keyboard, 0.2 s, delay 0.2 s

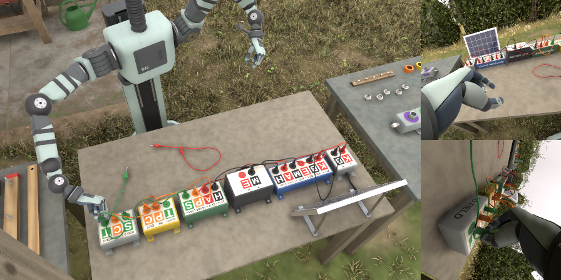R -403 1147 466, 29 67 -68, 94 -8 33, 4, tips 12 27 105, 13 49 106, 5 38 52, -9 36 47. L 175 984 1124, -42 84 -35, -64 0 77, 14, tips 13 -21 104, 13 -58 105, 5 -37 62, -8 -34 56. Base. Camera 1238, 0 81 58, 100 0 0

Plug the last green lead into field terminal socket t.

R> r1 z2 thumb -1 -5 1 index -1 5 1
